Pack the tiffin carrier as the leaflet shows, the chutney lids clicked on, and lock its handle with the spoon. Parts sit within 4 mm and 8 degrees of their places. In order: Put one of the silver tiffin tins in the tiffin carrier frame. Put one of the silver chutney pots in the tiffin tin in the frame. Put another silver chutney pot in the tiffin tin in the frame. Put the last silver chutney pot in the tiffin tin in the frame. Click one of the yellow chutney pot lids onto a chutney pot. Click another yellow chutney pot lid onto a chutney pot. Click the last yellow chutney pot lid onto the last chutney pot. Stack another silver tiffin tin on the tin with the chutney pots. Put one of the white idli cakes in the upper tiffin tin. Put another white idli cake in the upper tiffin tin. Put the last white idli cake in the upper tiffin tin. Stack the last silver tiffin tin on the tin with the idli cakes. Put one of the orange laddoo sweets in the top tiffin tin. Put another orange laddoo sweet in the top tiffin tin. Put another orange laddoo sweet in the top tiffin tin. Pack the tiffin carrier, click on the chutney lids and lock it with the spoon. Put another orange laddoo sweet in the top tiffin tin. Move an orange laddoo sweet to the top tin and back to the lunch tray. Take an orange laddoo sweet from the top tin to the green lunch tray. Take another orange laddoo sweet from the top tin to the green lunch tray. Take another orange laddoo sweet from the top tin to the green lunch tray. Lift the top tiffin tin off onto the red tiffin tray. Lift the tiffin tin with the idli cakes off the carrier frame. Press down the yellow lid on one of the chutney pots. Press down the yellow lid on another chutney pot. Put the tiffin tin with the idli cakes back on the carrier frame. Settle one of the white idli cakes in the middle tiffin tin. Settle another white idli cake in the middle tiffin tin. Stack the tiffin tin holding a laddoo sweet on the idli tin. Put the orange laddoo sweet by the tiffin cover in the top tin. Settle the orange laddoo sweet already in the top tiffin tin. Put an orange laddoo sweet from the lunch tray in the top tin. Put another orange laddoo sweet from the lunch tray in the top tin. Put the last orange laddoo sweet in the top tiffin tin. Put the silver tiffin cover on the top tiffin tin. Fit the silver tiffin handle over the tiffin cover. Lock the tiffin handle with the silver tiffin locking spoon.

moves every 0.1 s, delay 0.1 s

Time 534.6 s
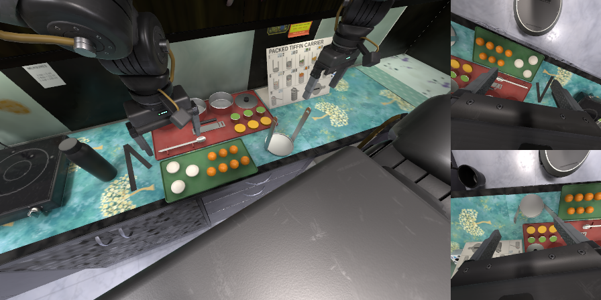C556 R576584362500600500413500451110e609489314 L469582310500600500413500451110e425484270 E470556

hold
B500500498
B500500494
B500500488
B500500482
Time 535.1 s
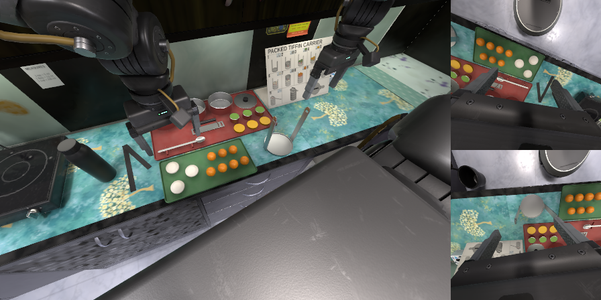C556 R576584362500600500413500451110e609489315 L469582310500600500413500451110e425484269 E470556

B500500475
R501500499 B500500469
R501500499 B500500464
B500500459
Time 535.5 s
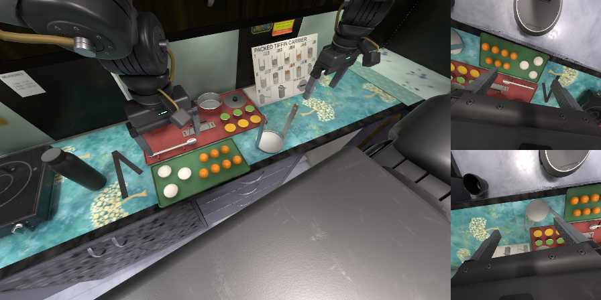C556 R576584362500600500413500450110e608489315 L469582310500600500413500451110e424484269 E470556

B500500453
R501500500 L501500500 B500500447
B500500442
B500500438
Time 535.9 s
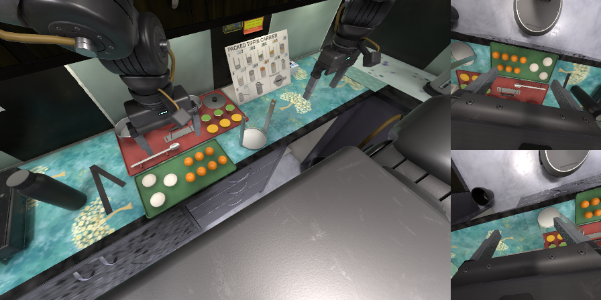C556 R576584362500600500413500450110e607489316 L469582310500600500413500451110e424485268 E470556

R501499499 B500500434
B500500430
B500500426
R500500499 B500500423
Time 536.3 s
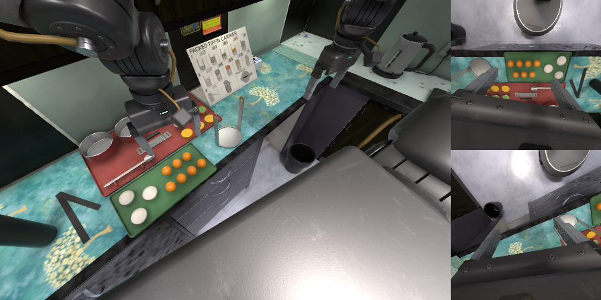C556 R576584362500600500413500451110e607489316 L469582310500600500413500451110e424485268 E470556

B500500419
B500500418
B500500415
B500500413
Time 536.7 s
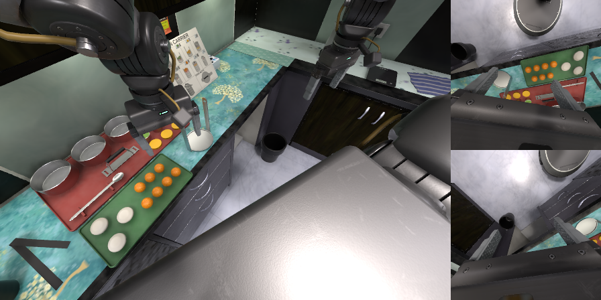C556 R576584362500600500413500450110e606489317 L469582310500600500413500451110e423485267 E470556

R500499499 B500500412
L501499499 B500500412
B500500410
B500500410
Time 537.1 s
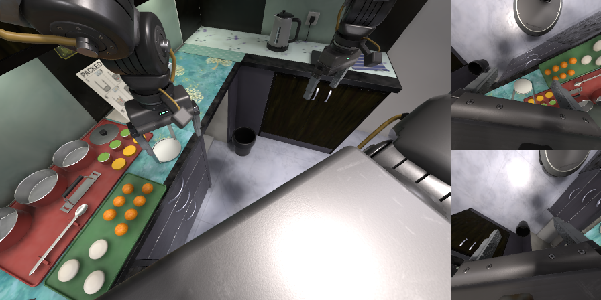C556 R576584362500600500413500450110e606489317 L469582310500600500413500451110e423485267 E470556

B500500410
B500500411
B500500413
B500500415
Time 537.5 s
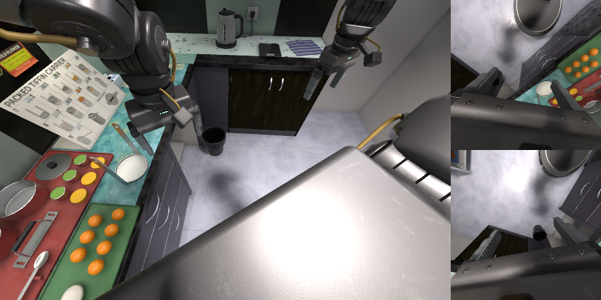C556 R576584362500600500413500450110e606489317 L469581310500600500413500451110e423484267 E470556

B500500418
B500500420
B500500422
B500500426
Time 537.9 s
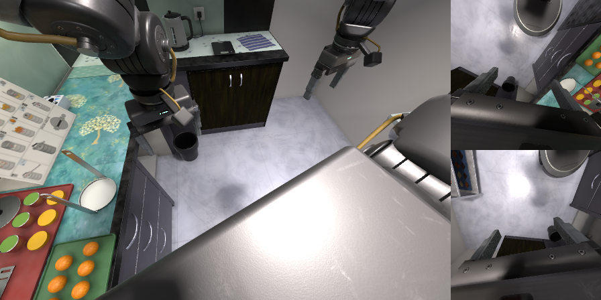C556 R576584362500600500413500450110e606489317 L469582310500600500413500451110e424485267 E470556

B500500430
B500500433
B500500437
L499500499 B500500443
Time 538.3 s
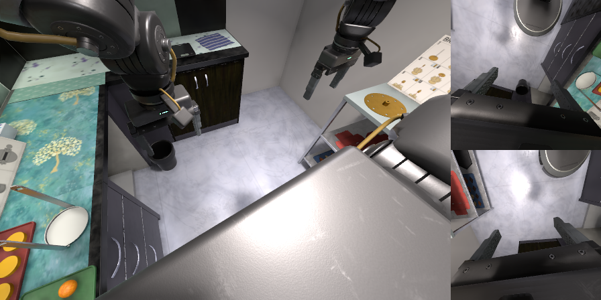C556 R576584362500600500413500450110e607489316 L469581310500600500413500451110e424485268 E470556

R499500500 B500500447
B500500452
L499500500 B500500458
B500500464
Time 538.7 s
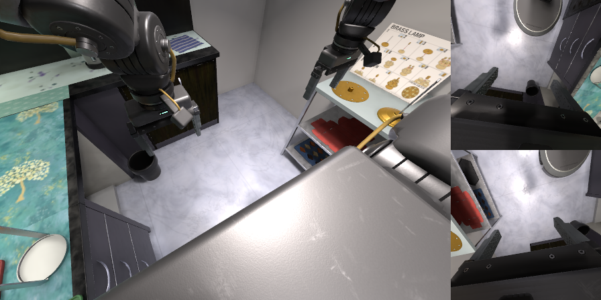C556 R576584362500600500413500450110e608489315 L469582310500600500413500451110e424484269 E470556

R498499500 B500500469
B500500475
L499500499 B500500481
B500500487
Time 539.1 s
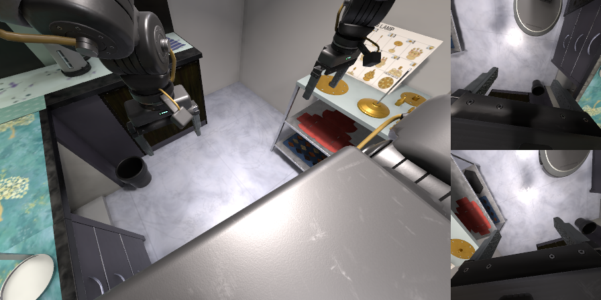C556 R576584362500600500413500450110e608489315 L469582310500600500413500451110e424485269 E470556

R499500500 B500500494
L499500500 B503500498
B509500500
B519500501
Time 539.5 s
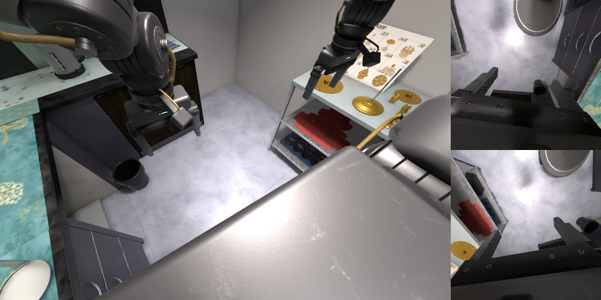C555 R575584362500600500413500450110e609489314 L469581310500600500413500451110e425485270 E470556

B529500501
B539500500
B547500500
B555500501
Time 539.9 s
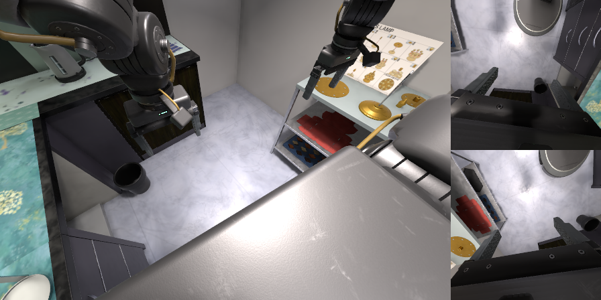C555 R575584362500600500413500450110e610489313 L469581310500600500413500451110e426485268 E470556

B560500501
B565500500
B569500500
B572500500
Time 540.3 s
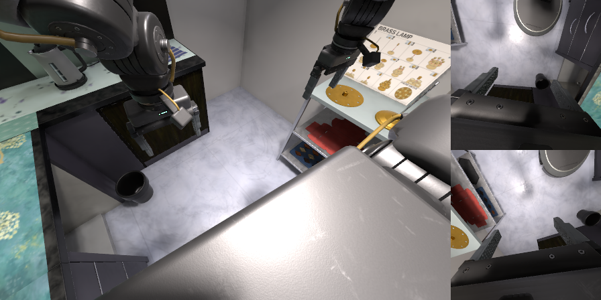C555 R576584362500600500413500450110e611489311 L469582310500600500413500451110e426485267 E470556

B573500501
B571500501
B570500500
B565500500
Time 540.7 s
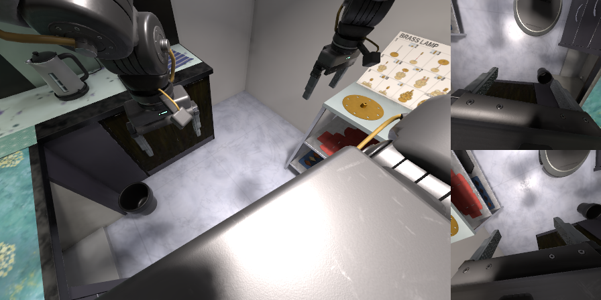C556 R576584362500600500413500450110e611489311 L469582310500600500413500451110e427485266 E470556

B560500500
B554500500
B547500500
B539500501
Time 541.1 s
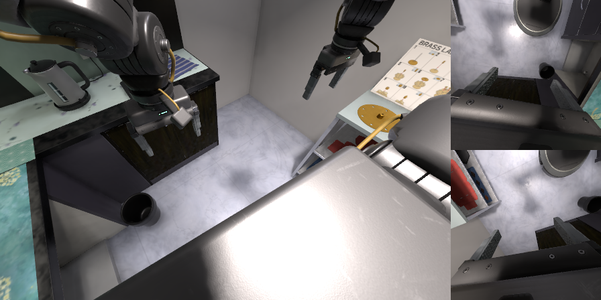C556 R576584362500600500413500451110e610489312 L469582310500600500413500451110e426485267 E470556

B530500501
B520500500
B510500500
B503500502
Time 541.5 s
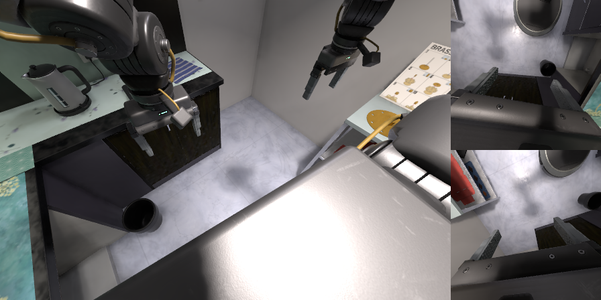C556 R576584362500600500413500451110e610489313 L469582310500600500413500451110e426484268 E470556

B500500508
L500499498 B499500516
B500500525
R497500502 B500500533
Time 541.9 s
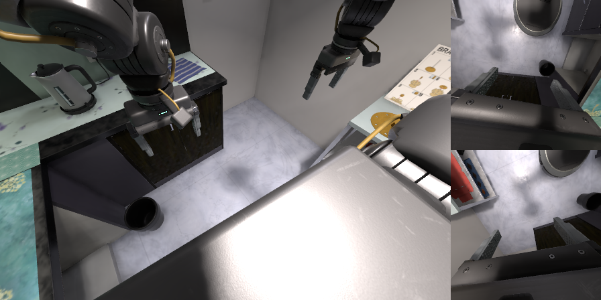C555 R575584362500600500413500450110e609489314 L469581310500600500413500451110e424485271 E470556

B500500540
R498500500 B500500547
L499499498 B500500553
R499499499 B500500559
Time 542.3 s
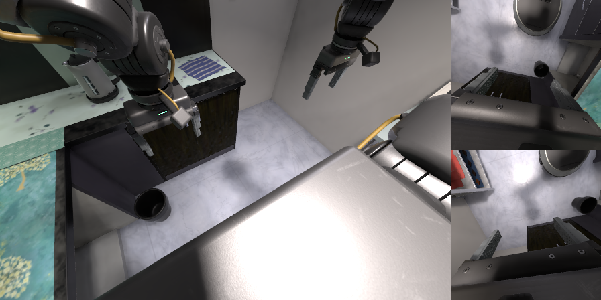C556 R575584362500600500413500451110e610489312 L469582310500600500413500451110e425484271 E470556

B500500566
B500500572
R498500500 B500500576
L499500499 B500500578
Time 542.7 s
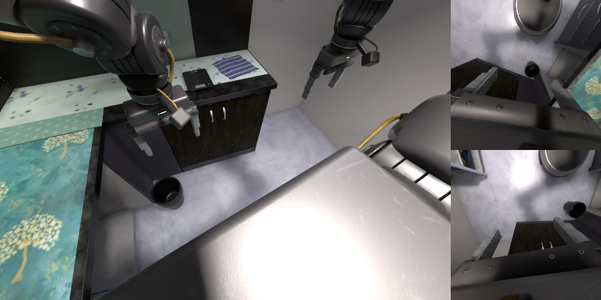C556 R575584363500600500413500450110e611489311 L468581310500600500413500451110e426484271 E470556

B500500582
B500500583
B500500586
B500500589
